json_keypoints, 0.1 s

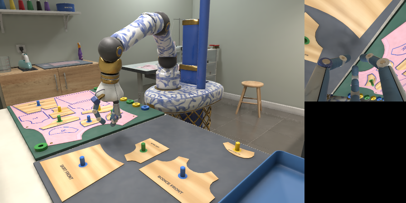R 586 243 91, 2 -17 -98, 4 -98 18, 25, tips 0 -21 147, 18 10 147, -18 10 147. Base. Camera 905 871 386, -60 -73 -32, -76 64 -3
{"arm": {"points": [584.1, 264.0, 209.4, 585.5, 265.5, 87.3, 587.2, 220.7, 95.3], "thumb": [0.0, -20.7, 146.6], "index": [17.7, 10.3, 146.9], "middle": [-18.4, 10.2, 147.2]}, "base": [0.0, 0.0, 0.000]}

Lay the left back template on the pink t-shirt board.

{"arm": {"points": [566.9, 320.8, 208.7, 568.9, 318.3, 86.6, 572.2, 273.9, 96.1], "thumb": [0.0, -20.4, 146.6], "index": [17.6, 10.4, 146.9], "middle": [-18.2, 10.2, 147.1]}, "base": [0.0, 0.2, 0.000]}
